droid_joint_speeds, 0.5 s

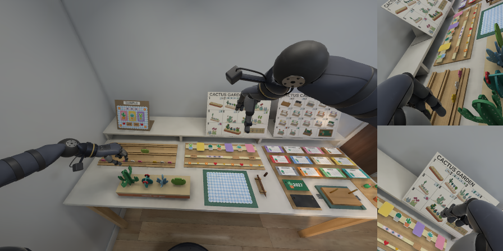R joints 100 46 -71 120 -107 98 -110, 487 -149 467, 0 0 -100, 100 0 0, 96, tips 15 -12 123, 21 106 124, 4 106 125, -13 107 122, -28 104 102. L joints 46 81 -69 96 129 -40 -67, 466 369 170, 5 -17 -98, -60 78 -17, 6, tips 15 -32 124, 16 -62 125, 6 -44 74, -10 -40 66, -21 -39 60. Torso joints 808. Base. Head 5 41. Camera 134 7 728, 75 6 -66, 8 -100 0

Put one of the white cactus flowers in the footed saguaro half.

[0.00, 0.00, 0.00, 0.00, 0.00, 0.00, 0.00, 0.00, 0.000, 0.000, 0.000, 0.000, 0.000, 0.000, 0.000, 0.000, 0.000, 0.000, 0.000, 0.000, 0.000, 0.000, 0.000, -0.06, -0.16, -0.01, -0.30, 0.14, 0.17, 0.40, 0.94, 0.000, 0.000, 0.000, 0.000, 0.000, 0.000, 0.000, 0.000, 0.000, 0.000, 0.000, 0.000, 0.000, 0.000, 0.000, 0.000, 0.000, 0.000, 0.000, 0.00, 0.00]
